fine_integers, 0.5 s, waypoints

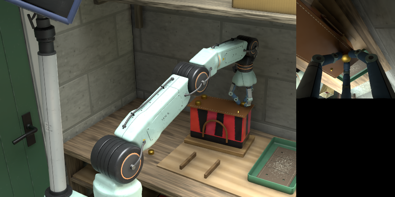R 686 -99 203, 4 0 -100, 33 -95 1, 21, tips 0 -18 144, 18 6 145, -14 12 145. Base. Camera -788 -693 990, 73 53 -44, 57 -82 -5
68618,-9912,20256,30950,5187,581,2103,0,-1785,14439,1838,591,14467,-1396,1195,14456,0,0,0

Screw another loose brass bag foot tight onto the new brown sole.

68661,-9869,20243,30289,-8665,602,483,0,-983,14074,81,901,13875,-737,-437,13810,6,-1,0
